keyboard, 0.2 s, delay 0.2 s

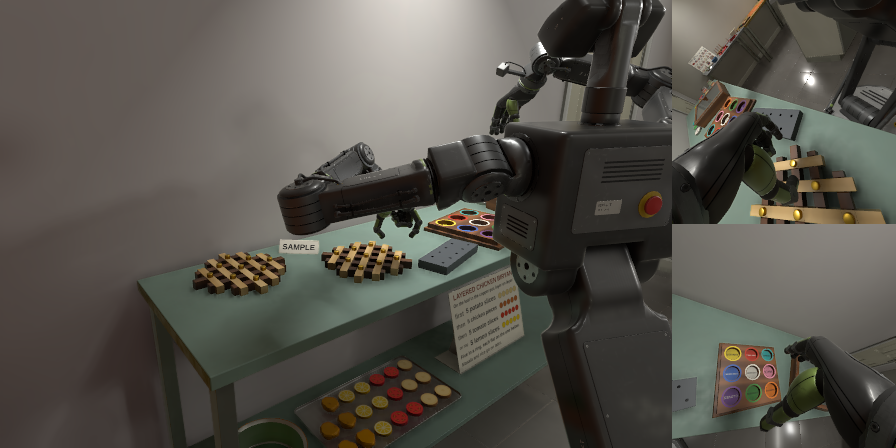R 476 156 1261, 0 100 1, -22 -1 98, 96, tips 15 -12 123, 21 106 124, 4 106 125, -13 107 122, -28 104 102. L 156 388 1056, -1 100 1, -99 -1 -11, 40, tips 14 -8 117, 15 -84 117, 6 -43 74, -10 -40 66, -22 -39 60. Base. Camera 484, 0 32 95, 100 0 0

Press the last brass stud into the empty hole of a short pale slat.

L> a4 r4 s19 thumb 1 0 0
